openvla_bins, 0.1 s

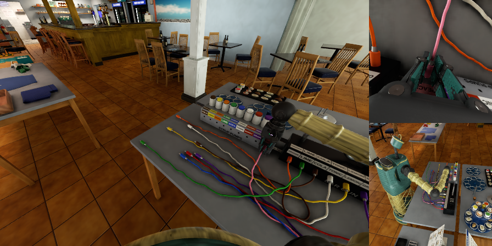R 421 134 713, 0 79 61, -74 -41 53, 16. Base. Camera 1425, 0 -78 -62

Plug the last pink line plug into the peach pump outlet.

129 127 129 128 128 128 1 128 128 128
